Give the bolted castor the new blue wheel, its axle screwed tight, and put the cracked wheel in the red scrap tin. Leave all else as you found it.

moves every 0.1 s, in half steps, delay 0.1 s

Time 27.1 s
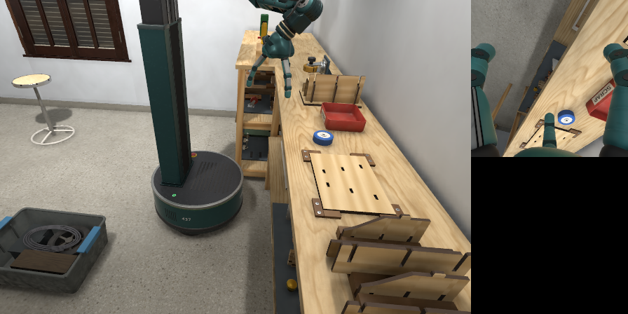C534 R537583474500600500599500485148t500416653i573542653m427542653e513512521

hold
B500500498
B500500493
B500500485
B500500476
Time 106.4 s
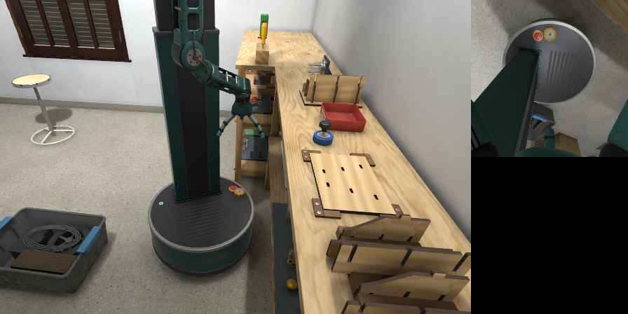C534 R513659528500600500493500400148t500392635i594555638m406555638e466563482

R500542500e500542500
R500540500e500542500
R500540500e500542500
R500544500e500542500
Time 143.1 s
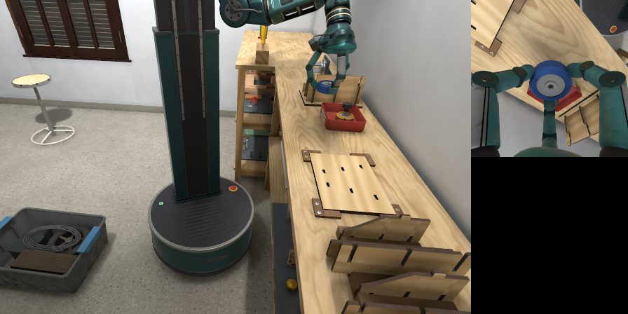C534 R569570445502600498488502599050t500469651i530517652m470517652e503529479

R498496618497480496500
R497500616497478496500
R497500616497480494500
R497500616499480494500
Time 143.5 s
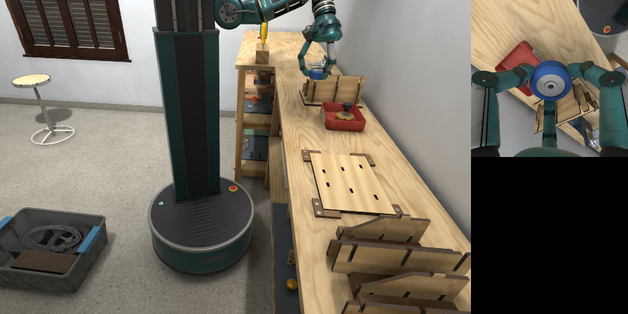C534 R568569470506600496474506596050t500469651i530517652m470517652e497532487

R498502618499480496500
R497500616499480496500
R498500618499480494500
R497500616499480494500
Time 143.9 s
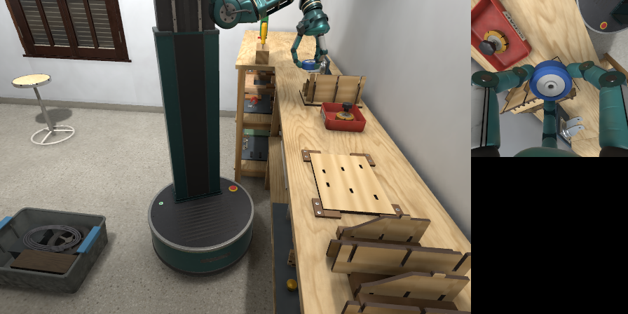C534 R568569494511599495460509591050t500469651i530517652m470517652e495532493

R497500616499478494500
R497500616501478496500
R497500616501480496500
R495500616501480494500
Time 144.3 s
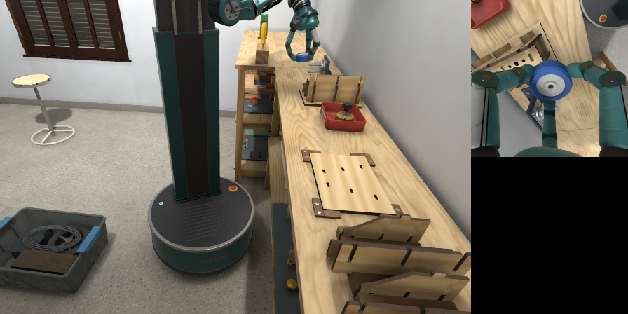C534 R568569516515599496449511585050t500469651i530517652m470517652e495531499

R497500616501480494500
R498506606501482494500
R497514590499484496500
R498536559500490498500
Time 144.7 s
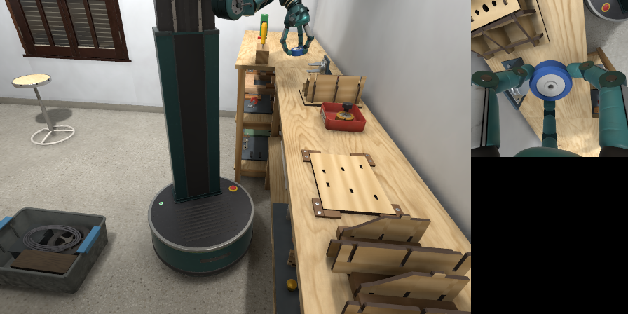C534 R567571541520598497437515577050t500469651i530517652m470517652e498528510

R499554533502494498500
R502566512
R507564503
R514552498
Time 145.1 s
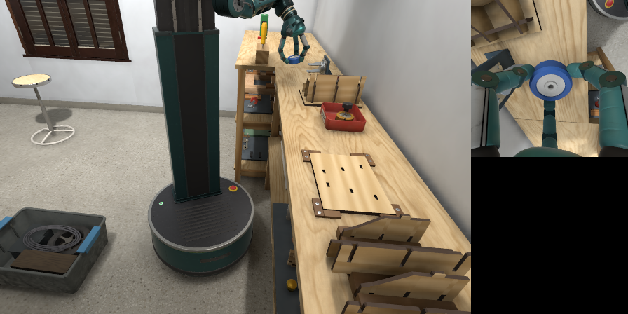C534 R568583546521598498436515575050t500469651i530517652m470517652e498527513

R520536497
R516518497
hold
hold
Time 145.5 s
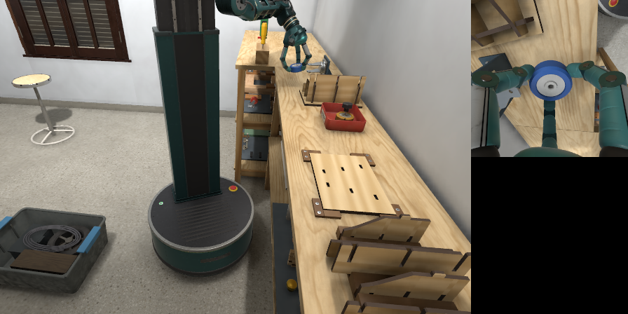C534 R571588545521598498436515575050t500469651i530517652m470517652e501526513

hold
R510500498
R520500497t500535481i455476469
R522498496i455476468
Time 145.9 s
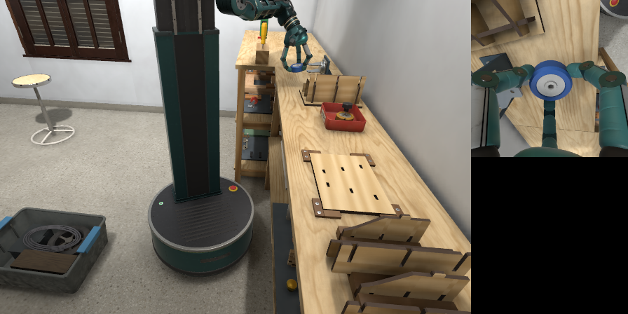C534 R572588545521598498436515575050t500469651i530517652m470517652e501526513

R514500498i455476468
R508504499500500502500i455476468
R502504500501500504500i455476468
R504500499500500514500i455476468
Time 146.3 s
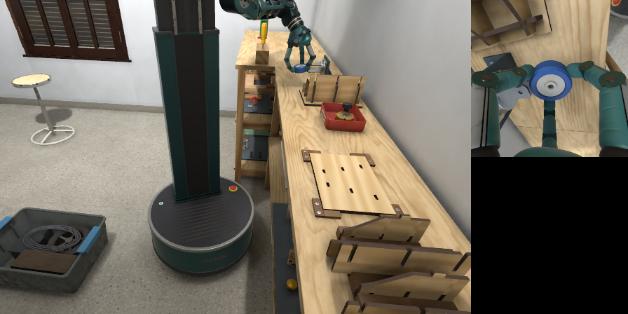C534 R575589545520598499435514575050t500469651i530517652m470517652e503524514

R508494499502500524500i455476468
R518490499502500526500i455476468
R522492498502500524500i455476468
R528494497501500516500i455476468m545475468
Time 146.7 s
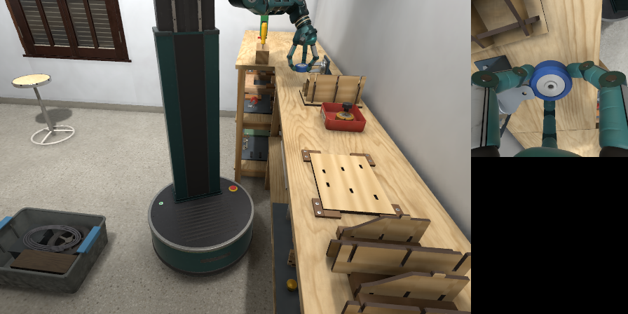C534 R577588544503600500434502575050t500469651i530517652m470517652e513519517

R532496497i455476468m545475468
R530498499i455476468m545475468
R526498498i455476468m545475468
R518498499i455476468m545475468
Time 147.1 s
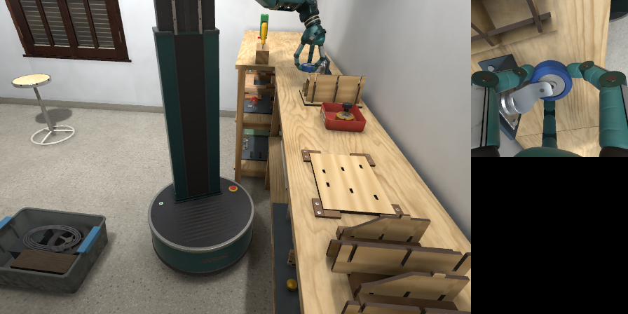C534 R583588544499600500434500575050t500469651i530517652m470517652e520513520

R512498500i455476468m545475468
R506498499i455476468m545475468
Ri455476468m545475468
Ri455476468m545475468
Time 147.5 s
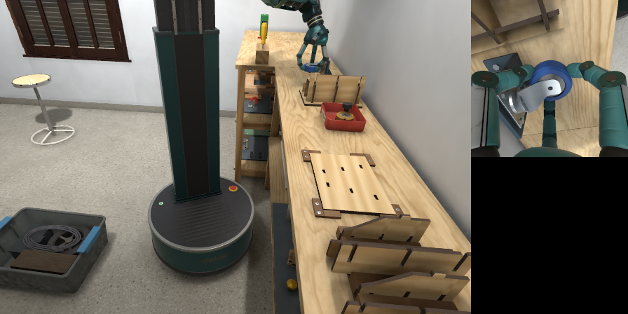C534 R585588544500600500434500575050t500469651i530517652m470517652e521511520

Ri455476468m545475468
Rt500528487i464481479m536480479
Rt500510497i486493496m514492496
Rt500499500i500500501m500500501
Rt500499500i501500500m499500500
R500496500t500499499i501501499m499501499
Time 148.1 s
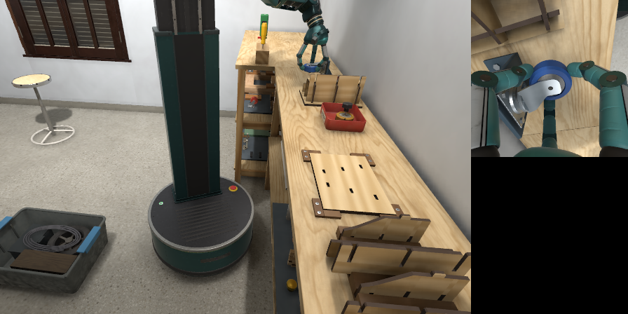C534 R585587544500600500434500575055t500466652i532518653m468518653e521512520

R500480500t500499500i501501499m499501499
R500460500t500494500i504502500m496502500
R500444498t500493501i505503500m495503500
R499438494i503502500m497502500
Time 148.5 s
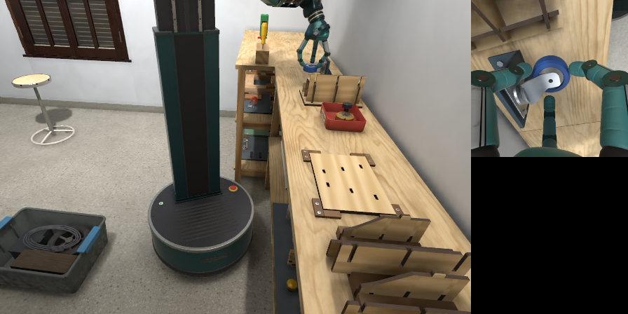C534 R585580544500600500434500575063t500461652i535520652m465520652e520513519

R502444475502502502500
R508456452t500498500
R513476423503502504500
R516492400503502504500
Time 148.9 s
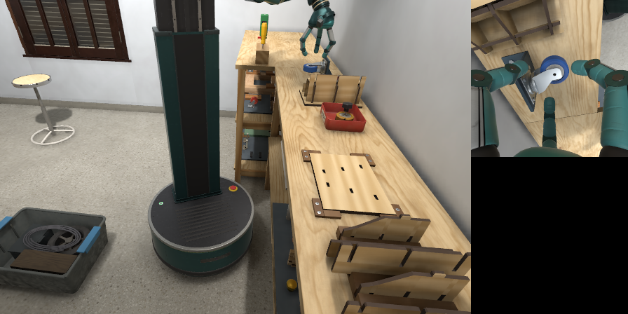C534 R586571537499600501435499576067t500458652i536521652m464521652e519516516

R516500388503504504500
R517500388505504503500
R517500388505504503500
R517500388503504504500
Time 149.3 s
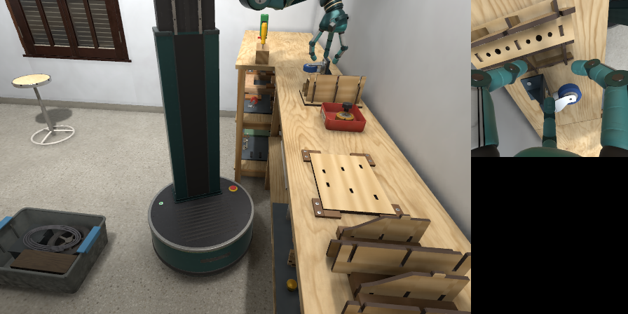C534 R589571514497600505437494577068t500458652i536521652m464521652e518520504

R517500388503502504500
R517500388503502504500
R517500386504504501500
R517500388504504501500
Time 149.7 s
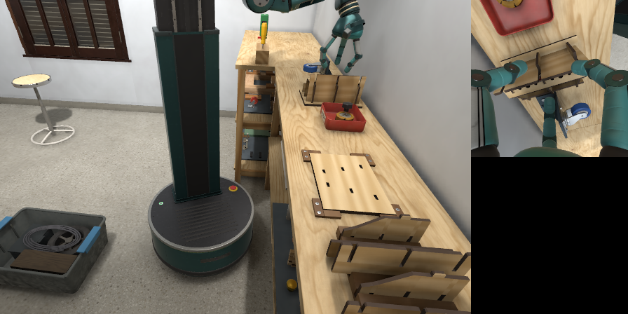C534 R593571487494599508439490579068t500458652i536521652m464521652e521520491

R516502390503504504500
R517508394503502504500
R514528413502502502500
R510546438
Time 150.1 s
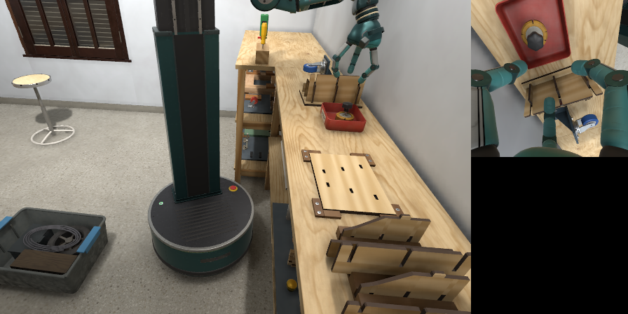C534 R596572468492599511441486579068t500458652i536521652m464521652e524518483

R505552467500502500500
R502548486
R499530496
hold
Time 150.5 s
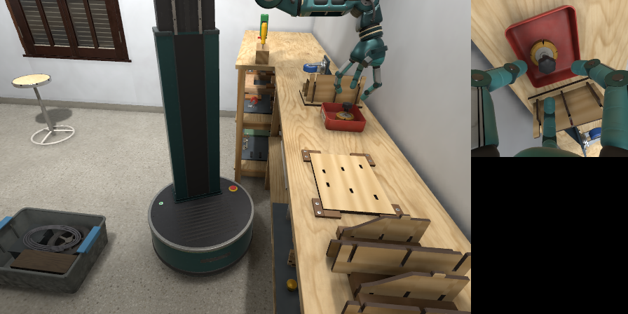C534 R597583461491599511442486580068t500458652i536521652m464521652e527516478

hold
hold
R498512502500498500500t500504500i496498500m504498500
R498524502
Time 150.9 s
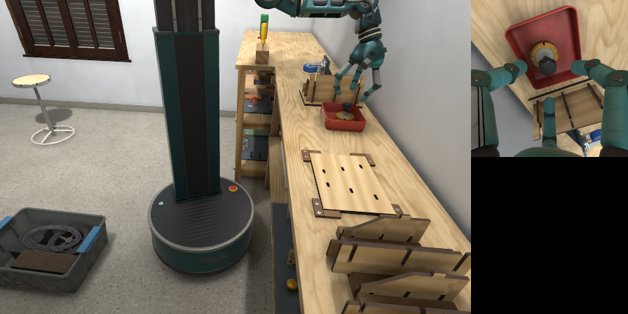C534 R597584461492599511441486580066t500458652i536521652m464521652e526516478

R501528504500498500500t500504500m504498500
R501526504500498500500t500504500i496498500m504498500
R500524502t500504500m504498500
R498522500t500504500i497498500m504498500
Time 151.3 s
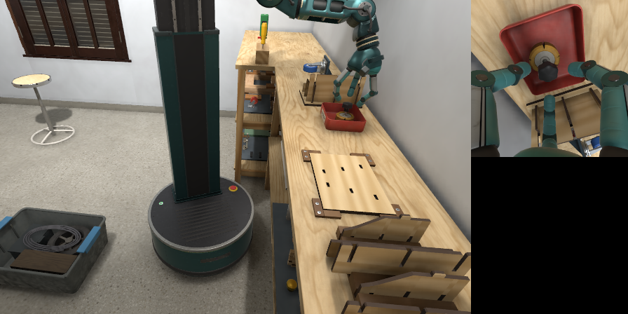C534 R597589462491599511440486579056t500463652i531518652m469518652e527515479

R500518500t500504500i497498500m504498500
R500516500t500504500i497498500m504498500
R500512500t500504500i497498500m504498500
R500508500t500504500i497498500m504498500
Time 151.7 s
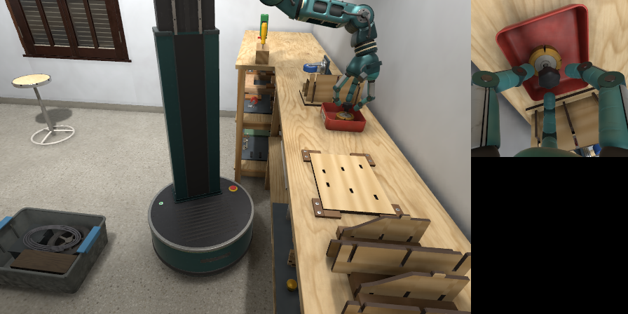C534 R597593462491599511440486579046t500468652i528516652m473515652e529514478

R500504500t500504500i497498500m504498500
Rt500504500i497498500m504498500
Rt500504500i497498500m504498500
Rt500504500i497498500m504498500
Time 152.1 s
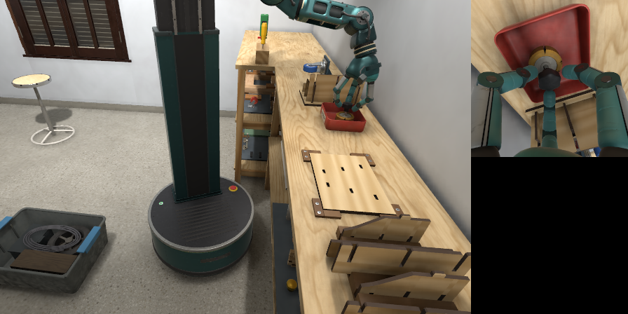C534 R597593462491599511440486579036t500474652i524514652m478512652e529514478

Rt500504500i497498500m504498500
Rt500504500i497498500m504498500
Rt500504500i497498500m504498500
R500496500t500499500i497498500m500500501
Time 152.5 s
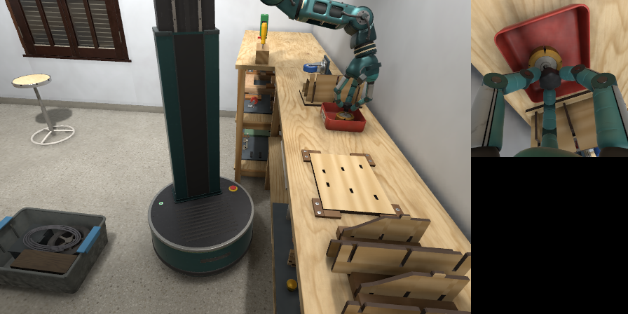C534 R597593462491599511440486579028t500478652i521512652m482511652e529514478

R500478500t500506497i493496497m508495496
R500458500t500521489i475486485m526485483
R498438500t500528485i469482478m533481475
R498424500t500526486m531482477
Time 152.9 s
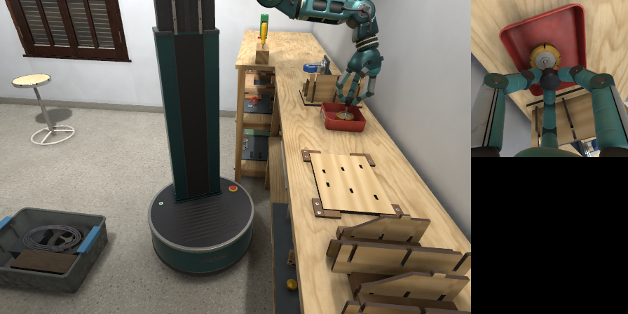C534 R597586462491599511440486579023t500480651i518511651m484509651e526516479

R500416502500498500500t500528483i467481475m534480472
R499418506500496500500t500531480i463479470m537478467
R495420521500490500500t500534477i460477466m540477463
R495424539500484502500
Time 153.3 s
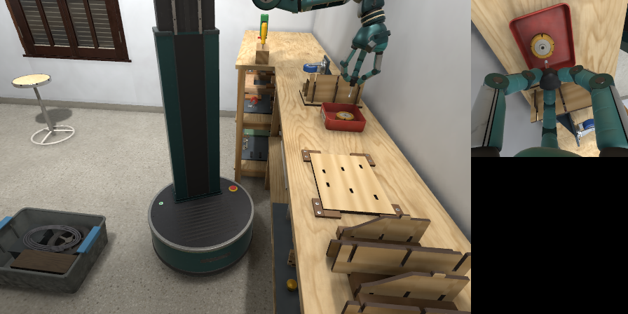C534 R597568464492599510437487577023t500481651i518510651m484509651e525517480

R490436562500474502500
R489452581500468500500
R487472591500464500500
R485484594502462502500
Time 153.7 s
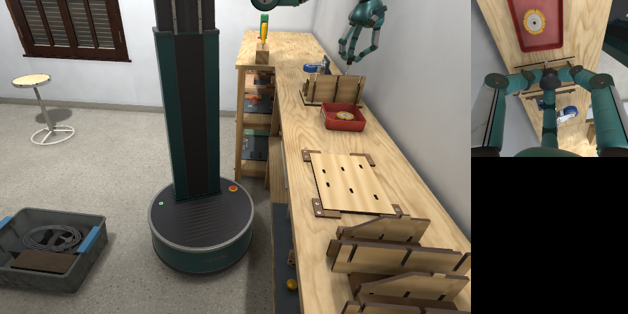C534 R595558477491599508425487564022t500481651i518510651m484509651e524518484

R485490592502460502500t500532480i463478469m538478467
R487490591502462500500t500527485i468481477m533481475
R487492591500462500500t500524487i471483480m530482478
R485492592500462500500
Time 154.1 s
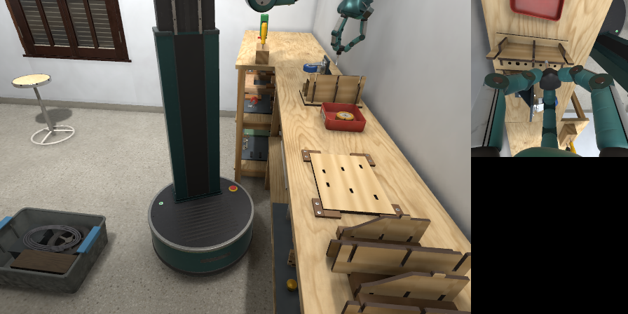C534 R592556496488599506410487541023t500481651i518511651m484509651e522520491

R485490594502462500500t500525486
R485490594502462500500
R487490593502462500500
R487492591502462500500
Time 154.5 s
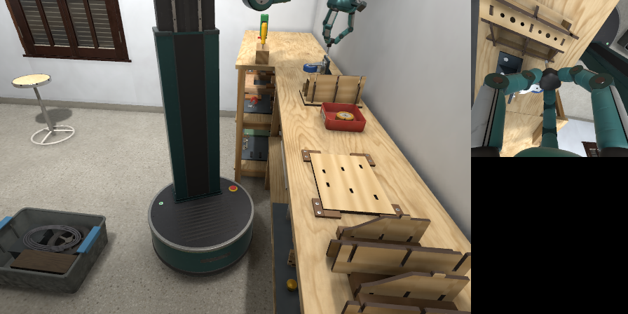C534 R589554516487599502402487514023t500480651i518511651m484509651e520520499

R485492592502462500500
R485490592502462500500
R488490585502466500500
R488496575500470500500
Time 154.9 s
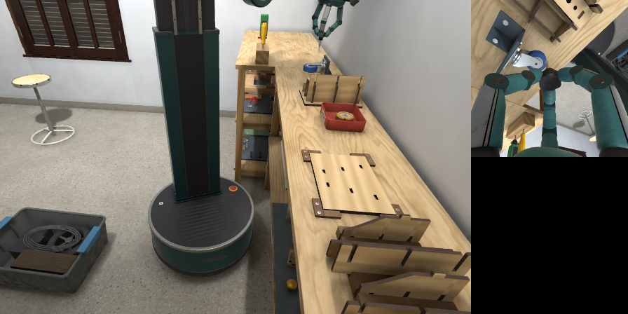C534 R586552535487599499402487486023t500480651i518511651m484509651e520518507

R492506550500478500500
R494516527502488500500
R499514508
hold
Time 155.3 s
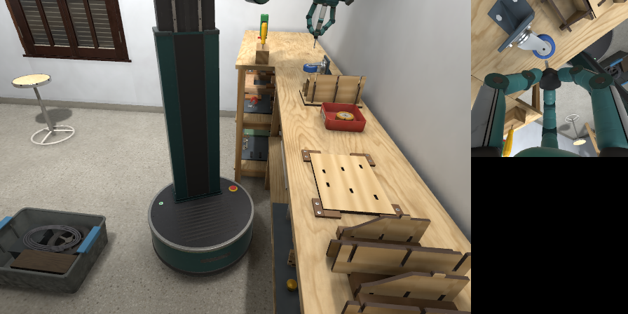C534 R584554544487599498404487473023t500480651i518511651m484509651e520517511

R500500498
hold
R500504500
R500522502498500500500
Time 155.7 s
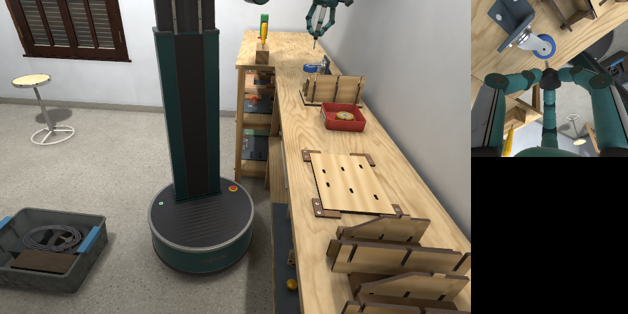C534 R585554544488599498404488473023t500480651i518511651m484509651e520517511

R500540502496500501500
R498552502496500499500
R498552502
R498544502
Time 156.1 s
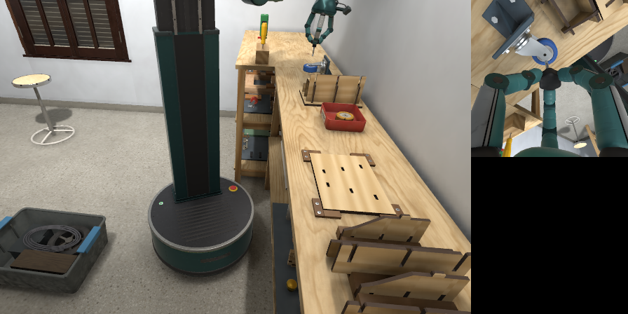C534 R584564545488599496404487474023t500480651i518511651m484509651e518518511

R500534500
R500524500
R500520498
R500516500500500500500
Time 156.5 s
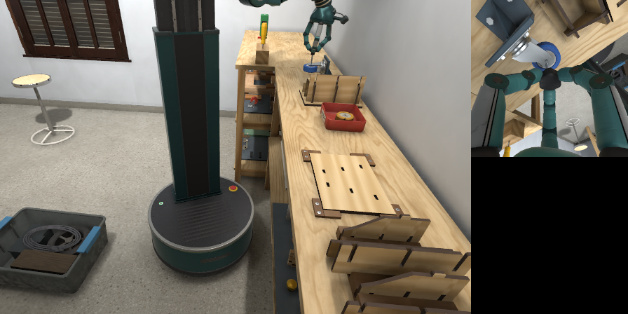C534 R585570545488599496404487474023t500480651i518511651m484509651e517519511

R500514500
hold
R500502500
hold
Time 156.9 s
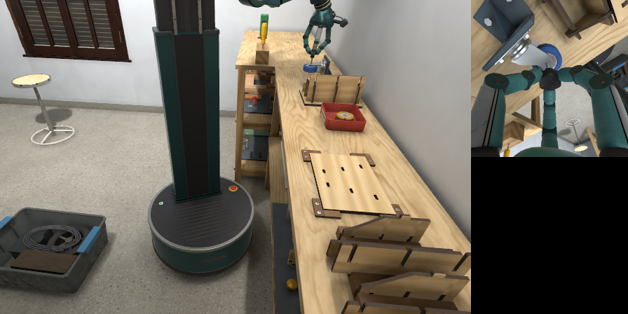C534 R585572545488599496404487474023t500480651i518511651m484509651e517519511

hold
R500510500
R500522500
R500526500m530481477
R500524500m530481477
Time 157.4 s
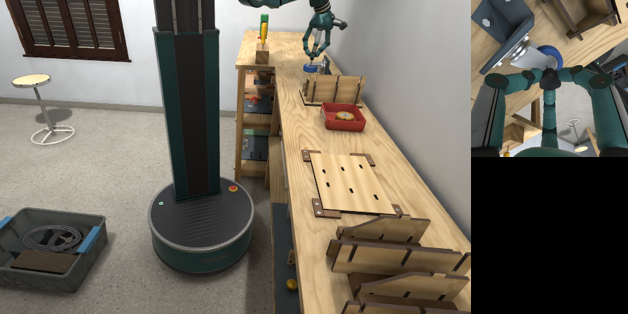C534 R585576545488599496404487474023t500480651i518511651m484509651e517519511

R500514500m530481477
Rm530481477
Rt500526484i468482477m532480475
Rt500525486i470483480m530481478
R500500500m530481478
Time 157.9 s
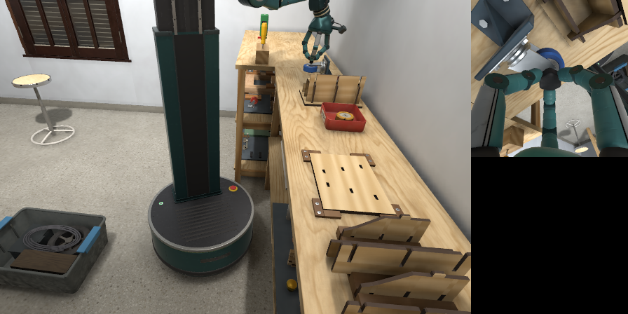C534 R585577545488599496404487474023t500480651i518511651m484509651e517519511

R500500500500506500500m530481477
R500500500500518500500m530481478
R500500500500538500500m530481478
R500500500500560500500i470483479m530481478
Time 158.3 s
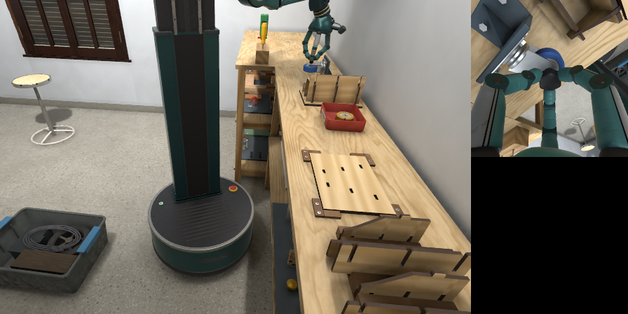C534 R585577545487599497402487482023t500480651i518511651m484509651e517519511

R500500498500586500500t500526484i469482477m532480475
R500500498500606502500t500530482i465480473m535478471
R500500498500616502500t500533479i462478468m538476466
R498500498500618500500t500534477i461477465m539476463
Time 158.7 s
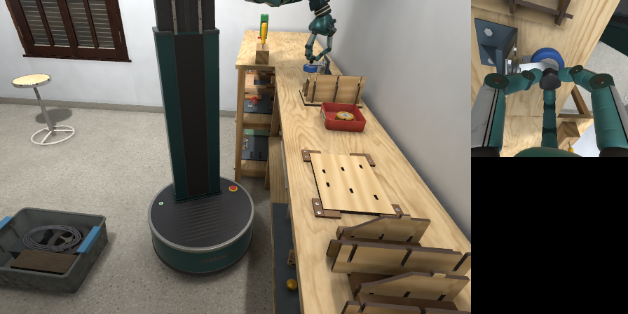C534 R585577544488599508417486554023t500481651i518510651m484509651e521514515

R498500498500618500500m539476463
R498500498500618500500m539476463
R498500500500618500500i461477466m539476463
R496500501500618502500m539476464
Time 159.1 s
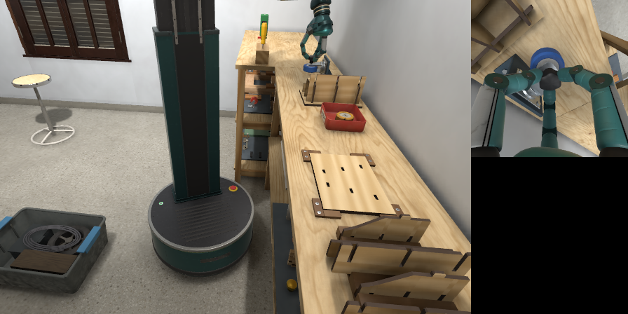C534 R585577544497599514475486596022t500481651i518510651m484509651e526509518

R496500501500618502500m539476463
R496500501500618502500m539476463
R496500503500618502500m539476464
R498500502502618500500m539476463
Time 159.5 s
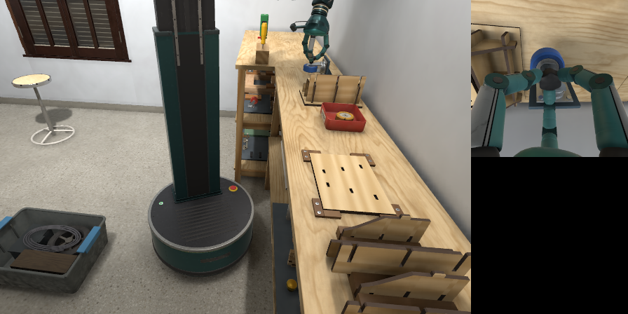C534 R585578544509599510564486575022t500481651i518510651m484509651e536496521

R498500502502618500500m539476463
R498500502502618500500m539476463
R498500502502618500500m539476463
R500500502502618500500m539475464
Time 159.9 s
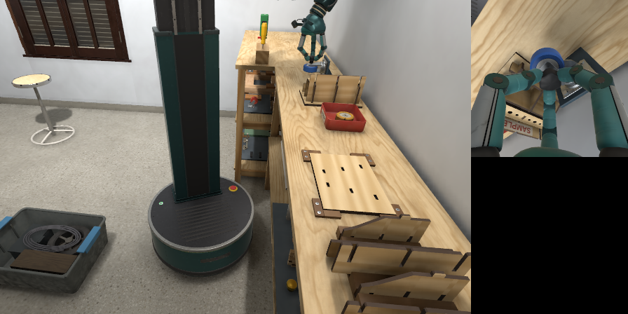C534 R584578544514599501598486511022t500481651i518510651m484509651e537496518

R500500502502618500500m539475464
R501500504502618500500m539475464
R500500502502618500500m539475463
R500500502502618500500m539475463
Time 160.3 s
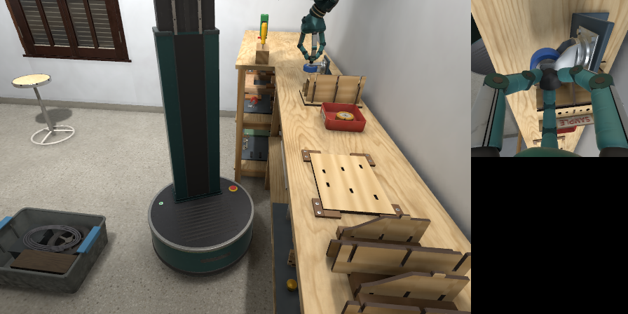C534 R584578544509599489566486426022t500481651i518510651m484509651e531508511

R502500502500616500500m539475464
R502500502500616500500m539475464
R502500502500618498500m539475463
R502500500502616498500m539475463
